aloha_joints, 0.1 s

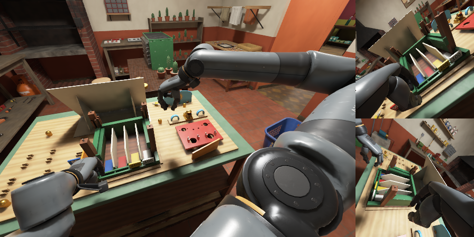R joints 90 118 -81 132 111 -49 -4, 485 -314 244, 4 -1 -100, 82 58 3, 13, tips 17 32 123, 25 62 125, 6 62 125, -13 41 66. L joints 64 60 -80 140 28 -72 82, 460 11 103, 10 -3 -99, -92 37 -10, 22, tips 16 -27 123, 25 -66 125, 6 -66 125, -13 -40 67. Torso joints 628. Base. Head -39 40. Camera 116 -54 554, 60 -49 -64, -64 -77 0
[1.115, 1.056, -1.391, 2.441, 0.484, -1.254, 1.427, 0.23, 0.016, -0.027, 0.123, 0.025, -0.066, 0.125, 0.006, -0.066, 0.125, -0.013, -0.040, 0.067, 1.575, 2.059, -1.420, 2.306, 1.942, -0.851, -0.069, 0.14, 0.017, 0.032, 0.123, 0.025, 0.062, 0.125, 0.006, 0.062, 0.125, -0.013, 0.041, 0.066, 0.628, 0.000, 0.000, 0.000, -0.689, 0.691]

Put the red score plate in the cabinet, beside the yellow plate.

[1.105, 1.195, -1.337, 2.389, 0.626, -1.115, 1.285, 0.23, 0.016, -0.027, 0.123, 0.025, -0.066, 0.125, 0.006, -0.066, 0.125, -0.013, -0.040, 0.066, 1.574, 2.058, -1.421, 2.304, 1.942, -0.851, -0.070, 0.15, 0.017, 0.032, 0.123, 0.025, 0.062, 0.124, 0.006, 0.062, 0.125, -0.013, 0.041, 0.067, 0.628, 0.000, 0.000, 0.000, -0.688, 0.691]
